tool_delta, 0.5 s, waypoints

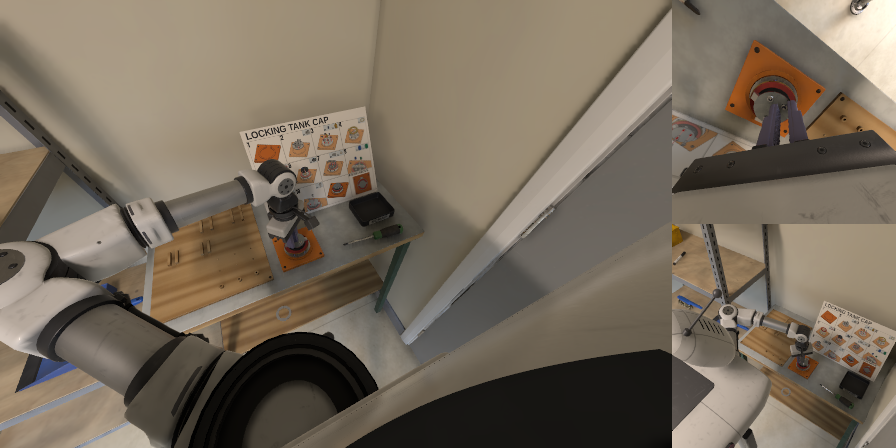R -125 521 378, 0 100 0, -34 0 -94, 12. Base. Camera 1389, 0 76 65, 100 0 0

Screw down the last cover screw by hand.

R500500500500500379500 B500500500
